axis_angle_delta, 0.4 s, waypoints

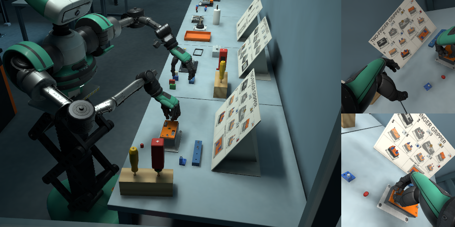R 472 105 93, 0 0 -100, 96 29 0, 8, tips 15 36 125, 23 60 126, 6 58 126, -9 41 61, -20 39 55. L 440 298 205, 1 0 -100, -100 1 -1, 70, tips 15 -4 124, 24 -90 125, 6 -89 125, -10 -40 66, -21 -39 59. Base. Camera 975 -943 883, -36 75 -55, 90 43 0

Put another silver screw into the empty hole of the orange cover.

right position: 0.0 0.0 0.0; gripper: 0.1; thumb: 0.0 0.4 -0.1; index: -0.1 -0.3 -0.1; middle: -0.1 -0.4 -0.1; ring: 0.0 0.0 0.0; little: 0.0 0.1 0.0
left position: 0.0 0.0 0.0; gripper: 7.1; thumb: 0.0 0.0 0.0; index: 0.0 0.0 0.0; middle: 0.0 0.0 0.0; ring: 0.0 0.0 0.0; little: 0.0 0.0 -0.1
base: 0.0 0.0 0.0
